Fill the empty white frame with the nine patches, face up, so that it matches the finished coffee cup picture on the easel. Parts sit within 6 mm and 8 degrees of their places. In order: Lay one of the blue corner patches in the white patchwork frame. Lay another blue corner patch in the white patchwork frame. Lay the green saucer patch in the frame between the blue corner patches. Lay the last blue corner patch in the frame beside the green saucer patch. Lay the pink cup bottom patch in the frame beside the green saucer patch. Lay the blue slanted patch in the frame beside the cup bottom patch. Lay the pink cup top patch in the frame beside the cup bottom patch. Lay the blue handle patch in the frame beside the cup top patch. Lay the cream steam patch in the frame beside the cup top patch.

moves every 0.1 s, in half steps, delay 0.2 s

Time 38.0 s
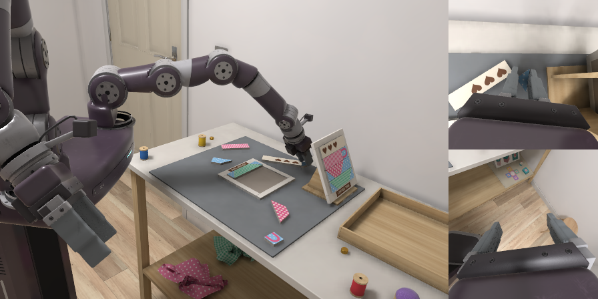C526 R462587345565573479520457412094e409497403 L582647533548583529553499415024e499558508

L438496493499526502500
Re502496497 L438502493499526502500e456484512
L429504492500530500500
L414506490500536500500
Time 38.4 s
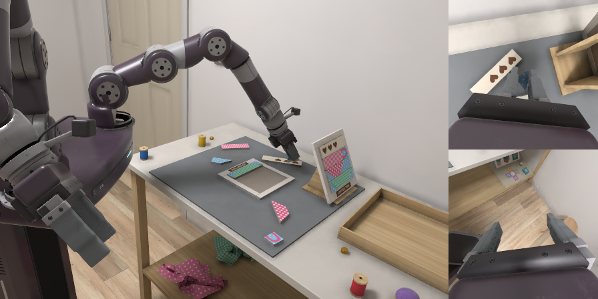C526 R462587345565573479520457412094e409498404 L569643533553583519534500406024e493544512

L403522488499538502500
L422520493499532502500
L446522496501522503500
L462520497501516503500
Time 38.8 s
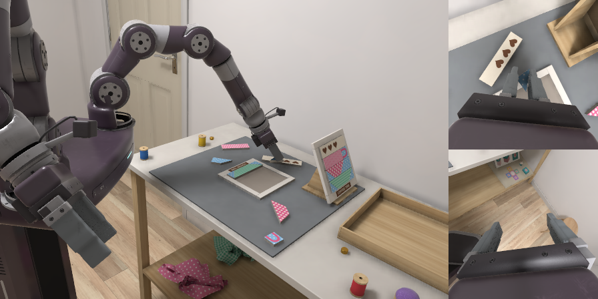C526 R462587345565573479520457412094e409496403 L555644531556582507512500401024e479544514

L479512496
L491504499499504502500
hold
hold
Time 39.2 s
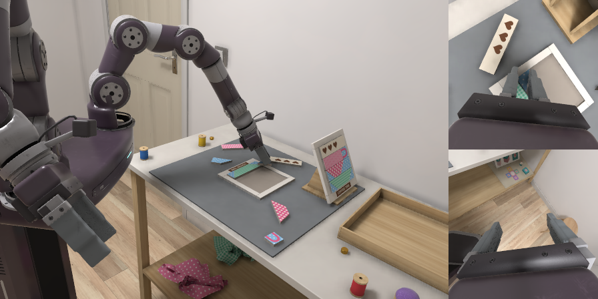C526 R462587345565573479520457412094e409496403 L547647531556583500500501400024e474545515

L498504499
L499510497498500499500
L499510497
L498508499
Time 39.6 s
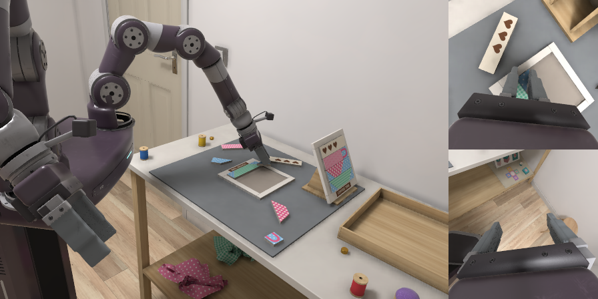C526 R462587345565573479520457412094e409496403 L546648531555583500499500400024e474545516

L496508502
L496508502
L496504502
hold
